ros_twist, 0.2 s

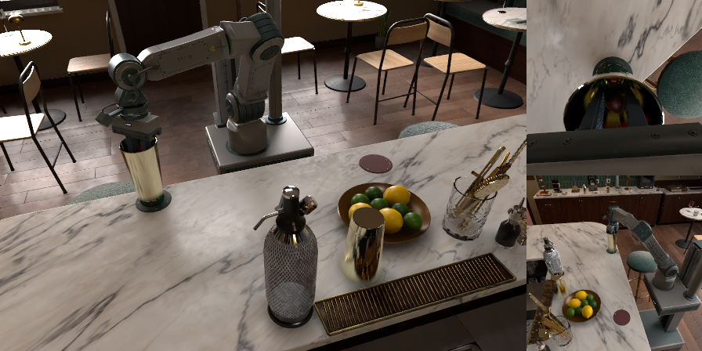R 409 -352 135, 7 -7 -100, -65 -76 1, 26. Camera 1311 -279 706, -77 21 -60, 28 96 -4

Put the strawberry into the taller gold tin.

twist: {linear: {x: -0.001, y: 0.001, z: -0.027}, angular: {x: 0.00, y: 0.00, z: 0.00}}
gripper: {position: 0.025}
